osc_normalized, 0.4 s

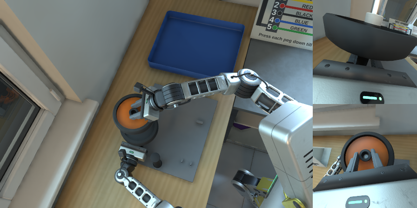R 628 45 295, 60 37 -71, 52 -85 0, 35. L 632 46 81, 29 -96 1, -96 -29 0, 32. Base. Camera 242 287 1246, 32 -30 -90, -81 -58 -9

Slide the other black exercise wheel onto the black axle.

[-0.002, -0.004, -0.238, 0.000, 0.000, 0.000, 1.00, 0.000, 0.000, 0.000, 0.000, 0.000, 0.000, 0.99, 0.000, 0.000, 0.000]
